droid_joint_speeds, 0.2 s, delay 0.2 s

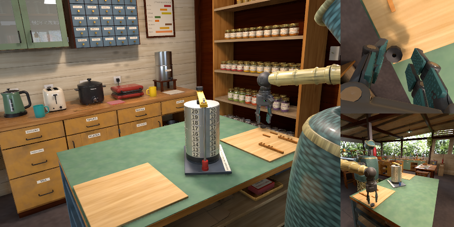R joints 118 50 54 77 -69 -82 -129, 854 -479 68, 0 1 -100, 52 85 1, 44. Torso joints 537. Camera -212 561 529, 88 -38 -27, -41 -91 -6

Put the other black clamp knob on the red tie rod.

[0.00, 0.00, 0.00, 0.00, 0.00, 0.00, 0.00, 0.61, 0.000]
